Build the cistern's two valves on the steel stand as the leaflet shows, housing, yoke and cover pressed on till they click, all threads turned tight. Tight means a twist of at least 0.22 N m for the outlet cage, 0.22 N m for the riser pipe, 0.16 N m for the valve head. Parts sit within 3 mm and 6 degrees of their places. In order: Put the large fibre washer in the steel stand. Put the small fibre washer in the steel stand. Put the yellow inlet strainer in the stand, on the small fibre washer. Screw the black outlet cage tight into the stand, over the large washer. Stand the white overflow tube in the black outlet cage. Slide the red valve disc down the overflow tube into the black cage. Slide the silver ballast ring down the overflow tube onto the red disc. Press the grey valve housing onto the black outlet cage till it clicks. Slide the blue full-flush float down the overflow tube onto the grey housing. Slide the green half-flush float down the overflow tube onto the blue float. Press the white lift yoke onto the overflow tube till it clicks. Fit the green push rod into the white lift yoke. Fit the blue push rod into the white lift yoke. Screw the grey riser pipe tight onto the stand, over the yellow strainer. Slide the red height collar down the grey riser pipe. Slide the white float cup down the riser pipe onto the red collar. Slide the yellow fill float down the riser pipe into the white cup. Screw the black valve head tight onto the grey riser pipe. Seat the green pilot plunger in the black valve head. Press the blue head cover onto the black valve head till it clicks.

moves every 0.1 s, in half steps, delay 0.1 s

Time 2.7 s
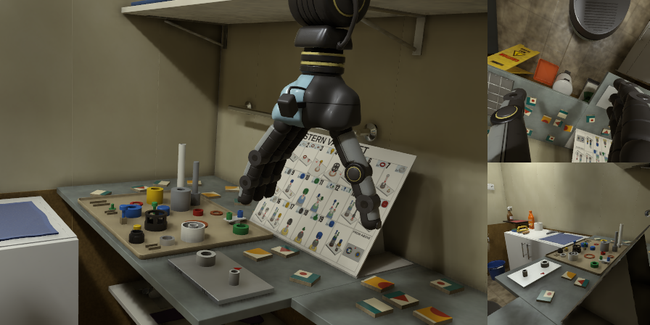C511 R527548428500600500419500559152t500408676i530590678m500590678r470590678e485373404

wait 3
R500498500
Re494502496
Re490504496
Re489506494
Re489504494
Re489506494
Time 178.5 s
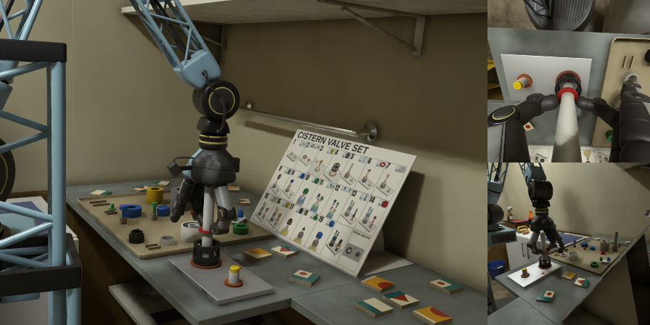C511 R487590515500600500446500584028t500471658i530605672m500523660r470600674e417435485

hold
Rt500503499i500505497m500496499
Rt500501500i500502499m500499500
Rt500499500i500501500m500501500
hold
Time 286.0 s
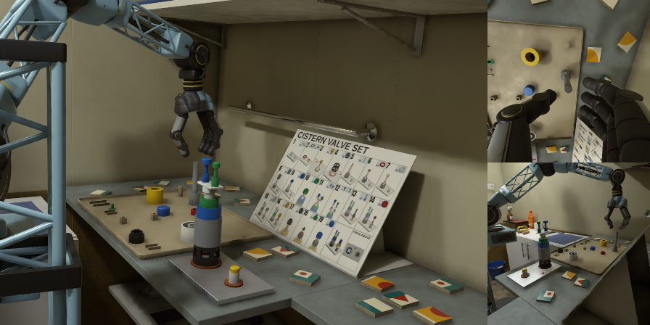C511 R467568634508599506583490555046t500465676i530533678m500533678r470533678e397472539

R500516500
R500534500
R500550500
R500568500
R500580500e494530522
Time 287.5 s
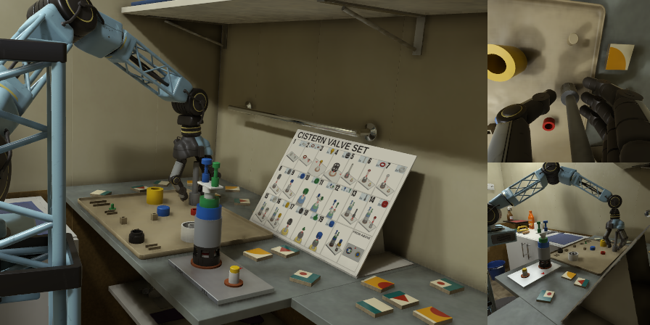C511 R468602635509599505583490555046t500465676i530533678m500533678r470533678e398484548

Rt500503500i500498500m500497500r500499500
Rt500506500i500495500m500494500r500495500
Rt500509500i500491500m500491500r500492500
Rt500506500i500489500m500494500r500489500
Rt500506500i500495500m500494500r500496500
Rt500506500i500495500m500499500r500496501
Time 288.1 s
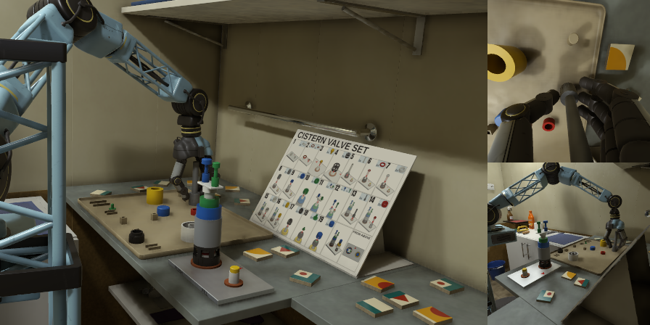C511 R468602635509599506583490555032t500472676i530526678m500527679r470526678e398484548

Rt500503499i500499500m500497499r500499500
Rt500508497i500496499m500494498r500497499
Rt500512495i500495498m500490497r500495498
Rt500514495i500494498m500489497r500494498
Ri500495498m500487496
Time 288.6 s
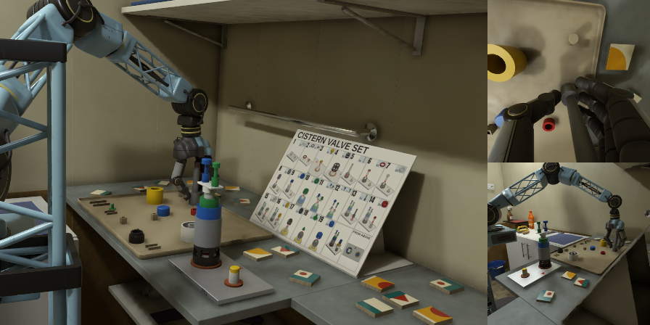C511 R468602634509599506583490555029t500476675i530519677m500528679r470521677e398484548

Rm500486496r500496499
Rm500485496
Ri500498500
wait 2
R499490498
R499478498
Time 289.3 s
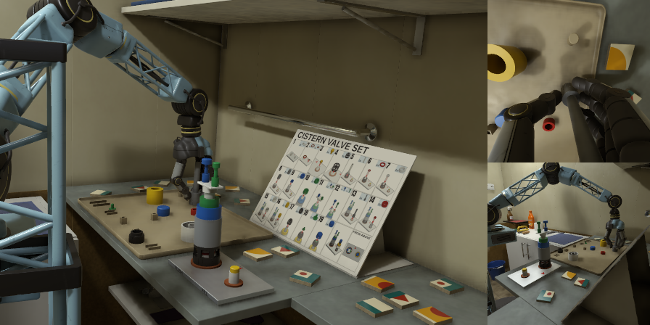C511 R468602634509599506583490555029t500477675i530514676m500529679r470516676e398484548

R500458500
R500446500
R505444491500498500500
R510454476500492500500
R523466451500482500500
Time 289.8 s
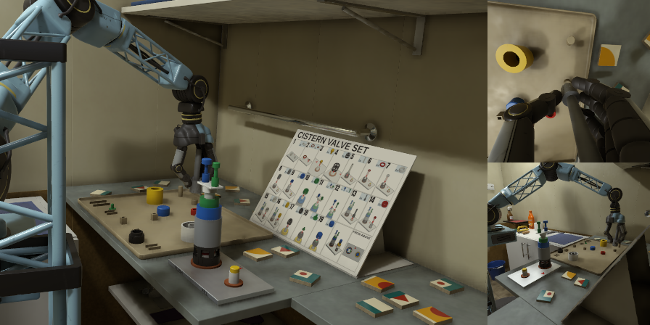C511 R468591633509599506582490556029t500477675i530514676m500529679r470516676e397479545

R535476429500474500500
R545484410500468500500
R548490402500466500500e530444448
R549496399498464501500
R549496399498462501500m500484495
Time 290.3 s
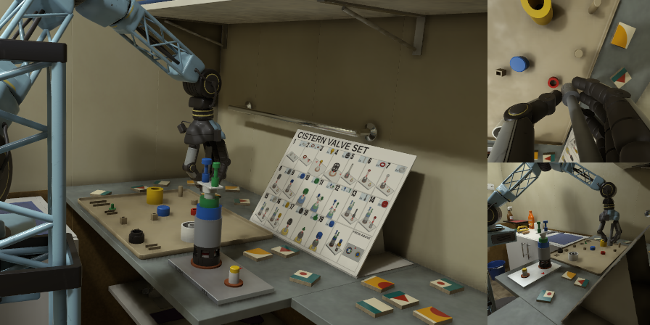C511 R477586616507599508568489573029t500477675i530514676m500529679r470516676e403466534

R549496399498462501500
R548496398500464500500
R549498399500464500500
R549500399498464501500
R548500398498464501500
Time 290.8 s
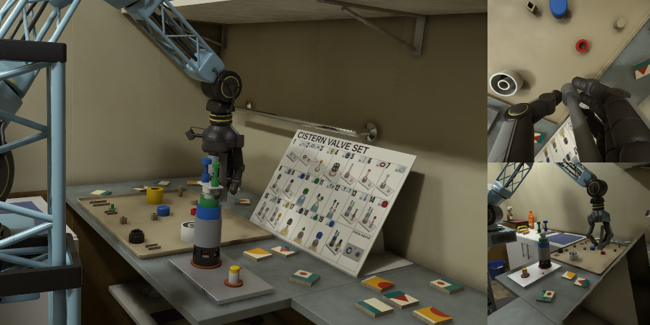C511 R491586588504599510538489592029t500477675i530514676m500529679r470516676e414454519

R546500398498462501500
R546500398498462501500e540476451
R546502398498464501500e539480453
R546504398500464500500e540484451
R546502396501464502500
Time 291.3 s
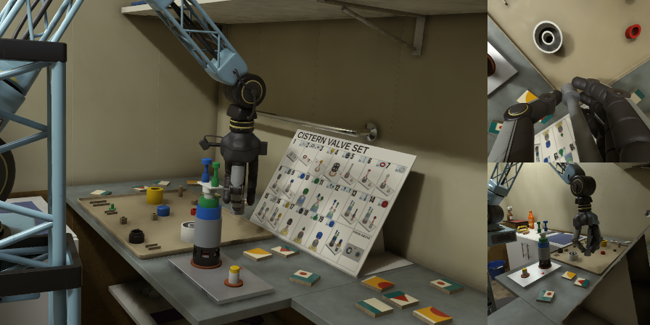C511 R503586563501599510506490599029t500477675i530514676m500529679r470516676e425447506

R544502397501462502500
R542502398498462501500
R537504396498462501500
R532502394500464500500
R519504390500464500500
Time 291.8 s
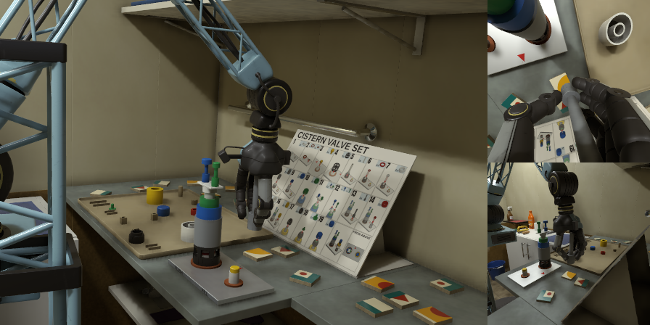C511 R514587536497599510473489596029t500477675i530514676m500529679r470516676e436444492

R508502390500464500500
R494502392498464501500
R484502394498464501500
R472504406500468500500
R465504417500472500500
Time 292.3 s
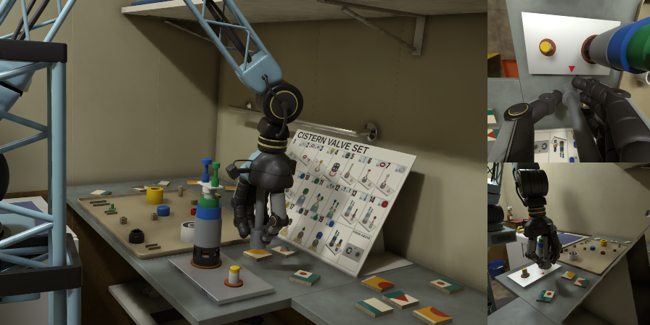C511 R514588509494599509444489582029t500477675i530514676m500529679r470516676e439440478

R464504435498478501500
R470504454498484501500
R478502472498490501500
R487502484498494501500
R492500492498496501500
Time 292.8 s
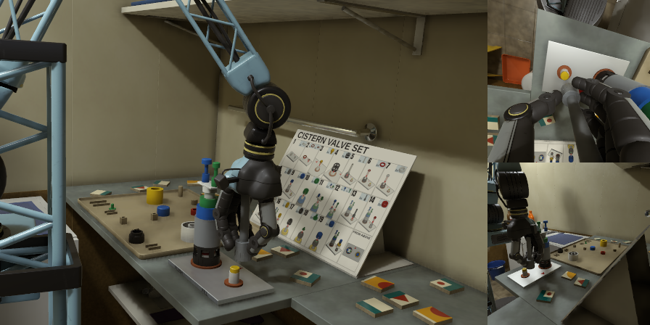C511 R507589496493599508432489573029t500477675i530514676m500529679r470516676e436436469

hold
R497500499
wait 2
R500498500
Rt500510497m500483495
hold
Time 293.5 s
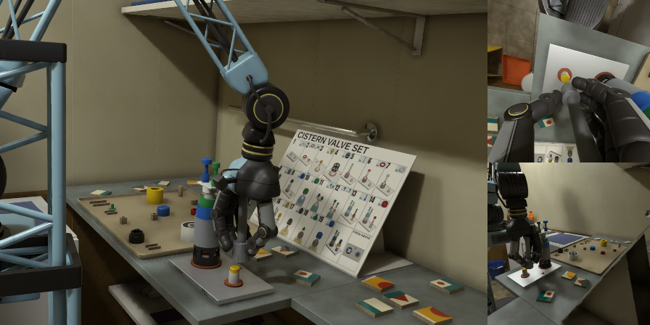C511 R506589495492599507431490572029t500477675i530514676m500529679r470516676e436436469

hold
R497500493503500501500
R494502485
R490502476505500502500
R487504473505500502500
R491510478505500502500
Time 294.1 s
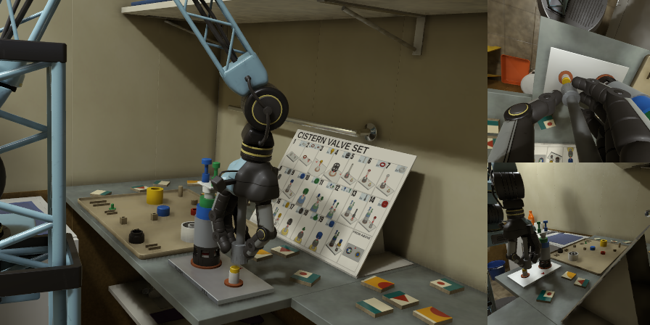C511 R505589492492599509431488571029t500477675i530514676m500528679r470516676e436435467

R495516487
R498516496
R499512498
R500508500
R500508500
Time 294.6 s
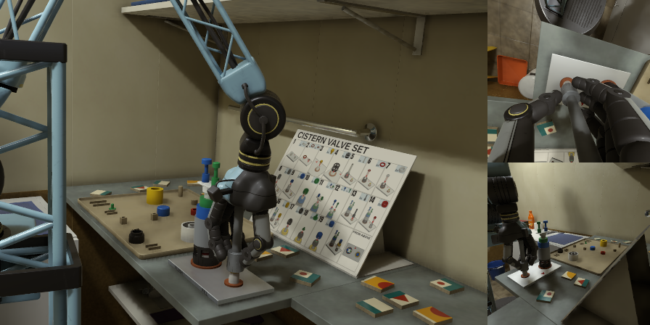C511 R504593489491599511431485571029t500477675i530514676m500528679r470516676e437436466

R500506500
R500506500
hold
hold
hold
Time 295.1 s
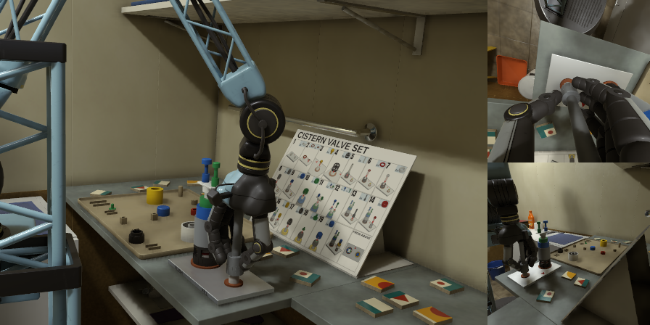C511 R504594489491599511431485571029t500476675i530514676m500528679r470516676e439436466

hold
R500502500
R500506500
R499512498
R500516500
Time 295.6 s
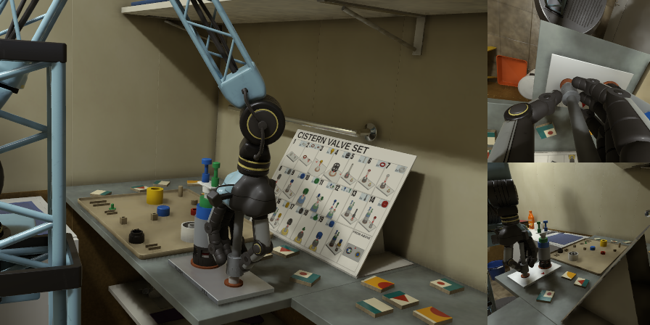C511 R504595489491599511431485571029t500476675i530514676m500528679r470516676e439436467

R500514500
R500508500
hold
Rt500510497m500482494r500499500
hold
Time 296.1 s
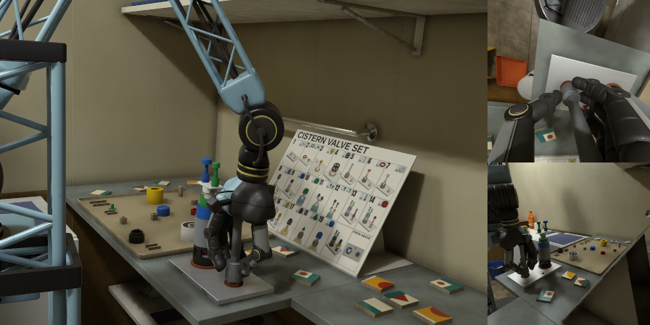C511 R503598489491599511431485571029t500477675i530514676m500529679r470516676e441437467

hold
R498500501500542500500
R497500499500584500500t500509497
R495500498500606500500e471492519
R496502500500606500500t500508498r500501501
R494502500500600500500i500501501m500483495
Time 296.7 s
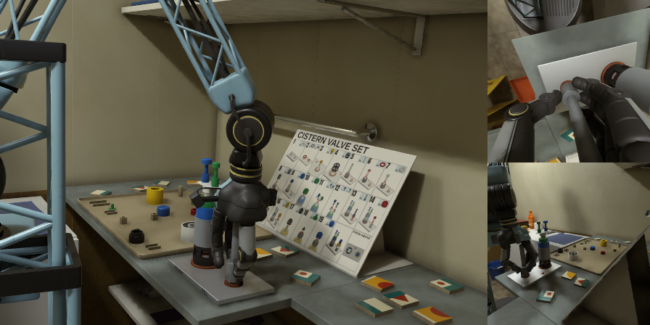C511 R503598489498599514479485597029t500477675i530514676m500528679r470515676e438436469

R494500502500594500500i500501500r500501500
R496500502500590500500
R497502503500586500500
R497502503499580498500m500485495
R499500503499554498500
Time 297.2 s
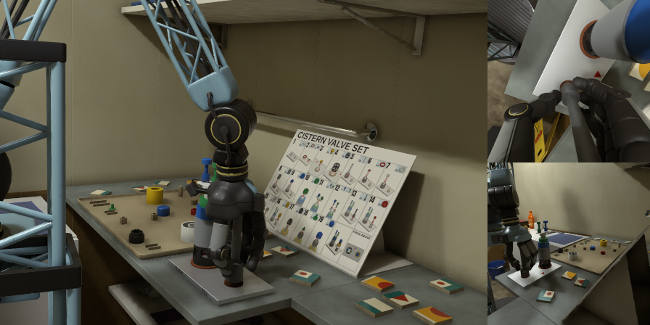C511 R502598489509599512556485582029t500476676i530515676m500528679r470516676e430435475

Rm500484495
R500502500500504500500
hold
hold
Rt500505498m500491497
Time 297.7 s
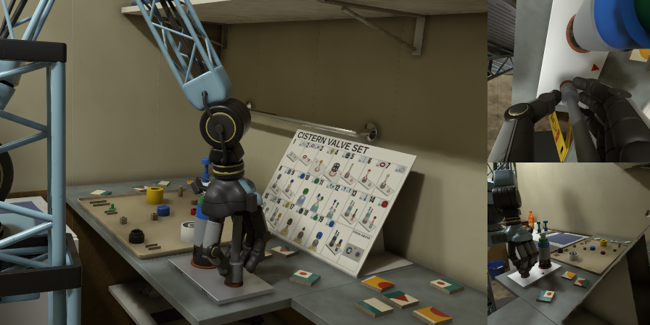C511 R502598489511599509569486571029t500476676i530515676m500528679r470516676e427435478

Rt500501500m500499500
Rt500499500m500501500
Ri500501500r500501500
Rt500499500i500502500m500501500r500502500
Rt500499500i500503500r500503500
Rt500495500i500505500m500505500r500505500
Rt500494499i500510501m500504499r500509501
Ri500510502m500502500r500509502
Rt500498500i500508502m500499500
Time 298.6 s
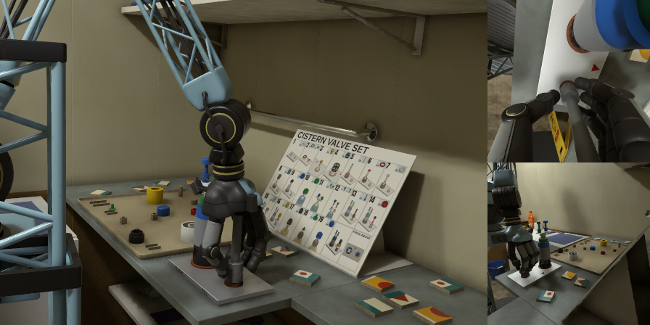C511 R502598490511599510569485571039t500471676i530520676m500533679r470521676e427435478

R502486504499500503500t500504500i500500501m500495499r500499501
R507456506493500509500t500504500m500494499e479492496
R508430508486500514500t500505500m500494499r500497500
R507418501485500515500m500495500
R503420501488494514500t500501500m500500501
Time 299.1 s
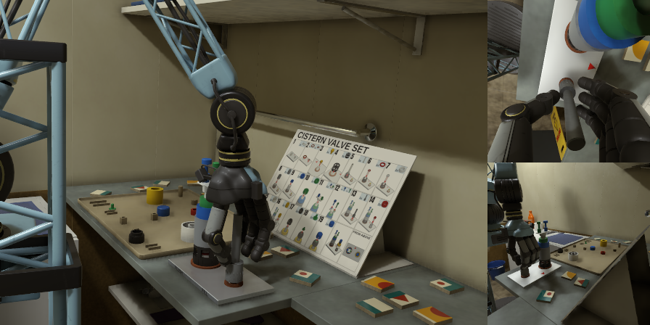C511 R503590490506600506569492572033t500472676i530524678m500528678r470524678e423434478

R502424499492484508500t500506498i500497499m500498499r500496499
R501438497497464503500t500500501i500500501m500498500r500500501
R501466502498436501500t500500501r500501501
R500490500498416501500t500498501
R500500500498408501500r500501500
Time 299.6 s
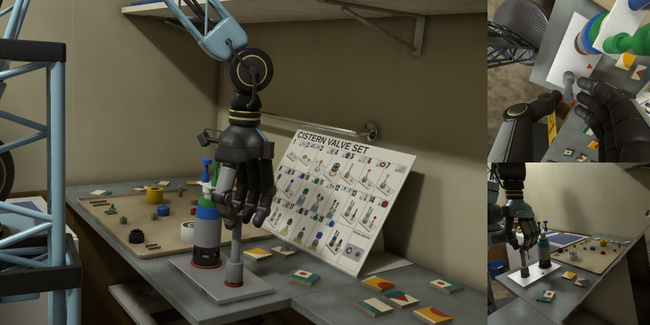C511 R503574490500600500549499587027t500475676i530524678m500525678r470523678e416430470

R500500500501406502500
R501500497501408502500
R502500499500410500500
R502500499500410500500
R500498500500410500500
